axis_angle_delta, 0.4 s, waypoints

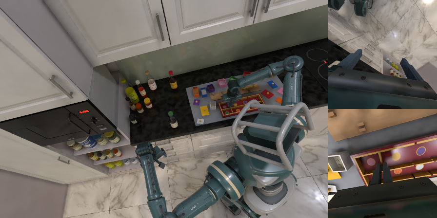R 390 -217 48, 0 -1 -100, -47 -88 1, 7. L 336 421 205, 0 0 -100, 0 100 0, 110. Base. Camera -18 378 1118, 55 -17 -82, -57 -80 -21

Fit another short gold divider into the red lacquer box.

right position: 0.0 -0.3 0.9; rotation: -0.01 0.00 -1.00 0.8; gripper: 1.4
base: 0.0 0.0 0.0
